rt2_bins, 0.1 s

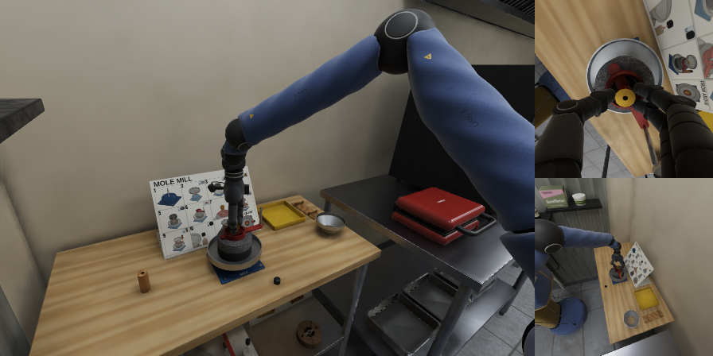R 829 -13 171, 0 -1 -100, 87 -50 0, 28, tips 0 -25 177, 15 25 178, -15 25 178. Base. Camera 146 287 666, 78 -49 -39, -51 -86 5

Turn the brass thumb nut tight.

0 128 129 128 128 128 124 236 128 131 127 128 129 127 128 130 127 128 128 128
